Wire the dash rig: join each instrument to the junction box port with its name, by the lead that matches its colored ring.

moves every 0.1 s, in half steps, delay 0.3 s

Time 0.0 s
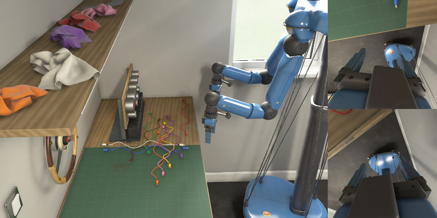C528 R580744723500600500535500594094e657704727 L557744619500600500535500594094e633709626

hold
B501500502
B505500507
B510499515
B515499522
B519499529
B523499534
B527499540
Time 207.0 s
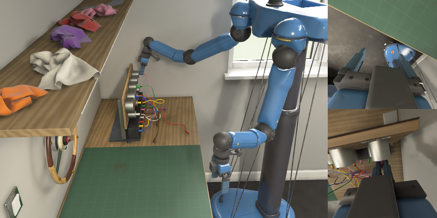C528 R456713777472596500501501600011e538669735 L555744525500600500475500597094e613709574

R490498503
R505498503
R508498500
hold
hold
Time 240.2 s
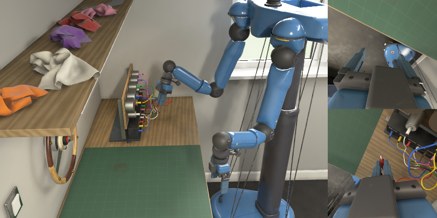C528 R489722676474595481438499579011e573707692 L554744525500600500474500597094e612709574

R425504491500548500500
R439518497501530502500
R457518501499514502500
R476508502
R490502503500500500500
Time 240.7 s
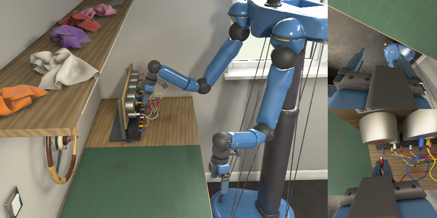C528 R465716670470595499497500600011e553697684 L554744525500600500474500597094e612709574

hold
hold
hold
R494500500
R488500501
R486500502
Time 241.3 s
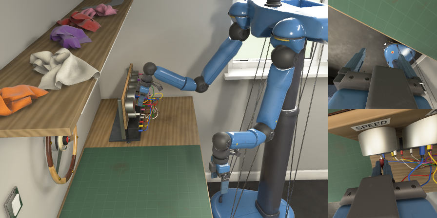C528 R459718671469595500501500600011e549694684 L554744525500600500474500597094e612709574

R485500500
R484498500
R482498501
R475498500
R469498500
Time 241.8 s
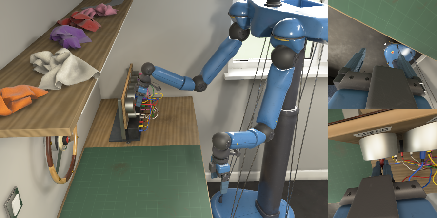C528 R457718671470595500500500600011e547692684 L554744525500600500474500597094e612709574

R473500501
hold
hold
hold
R490500501
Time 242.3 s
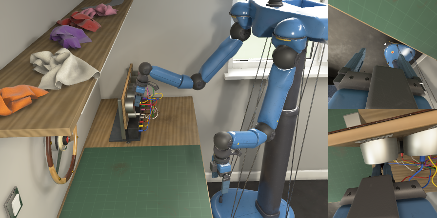C528 R455718671472596500500500600011e544689683 L555744525500600500474500597094e612709574

R504500501
R506500500
R506500500
hold
hold
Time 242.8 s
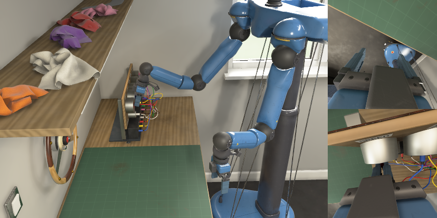C528 R455718671470595500501500600011e546691683 L554744525500600500474500597094e612709574

R502498499500500500500 B500500500
hold
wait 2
R502498499500500500525
hold
hold
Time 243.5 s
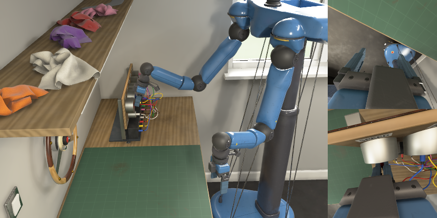C528 R455718671469595500500500600011e546692683 L554744525500600500474500597094e612709574

hold
hold
R501500502
hold
R513490501
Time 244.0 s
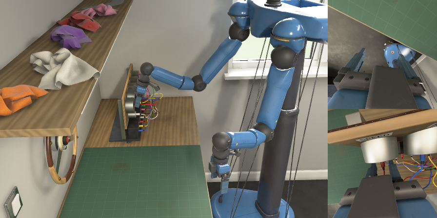C528 R455718670469595500500500600036e546692683 L554744525500600500474500597094e612709574

R529476501
R549468504499498502500
R565468510498498507500
R582480520498496509500
R596494528501494510500
R601516531500496506500
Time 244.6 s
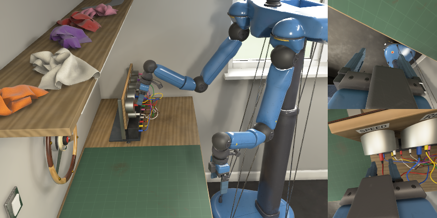C528 R461713671468595500500500600036e550695684 L554744525500600500474500597094e612709574

R600534534500496500500
R596544535501494498500
R594550533503494495500
R594554533501494489500
R594554535502494485500
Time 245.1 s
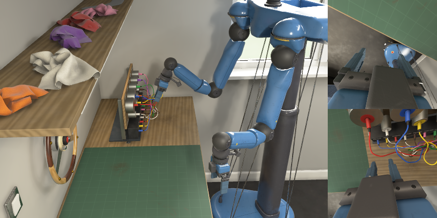C528 R487714678462592497496501600036e573707689 L554744525500600500474500597094e612709574

R592554534503496487500
R589550532501496489500
R576542528500496492500
R557534520501496496500
R537522513
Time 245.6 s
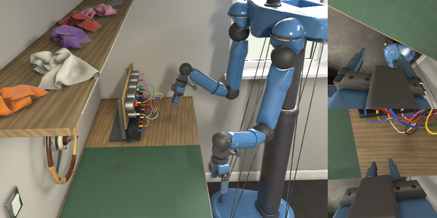C528 R513729688470595497490500600036e600711693 L554744525500600500474500597094e612709574

R523514508
R512506505
hold
hold
hold
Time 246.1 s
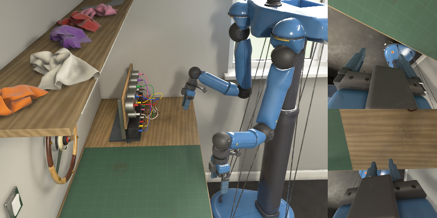C528 R527737693474596497487500599036e616710693 L554744525500600500474500597094e612709574

hold
hold
hold
hold
hold
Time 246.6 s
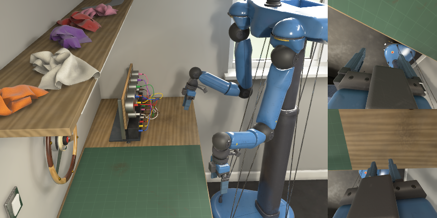C528 R527737693474597497487500599036e617710693 L554744525500600500474500597094e612709574

hold
R500500500
hold
hold
hold
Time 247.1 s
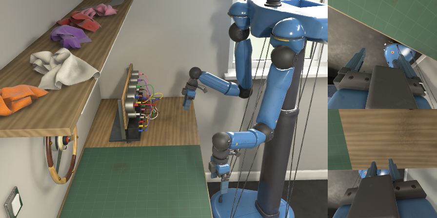C528 R527737693474597497487500599036e617710693 L554744525500600500474500597094e612709574

done
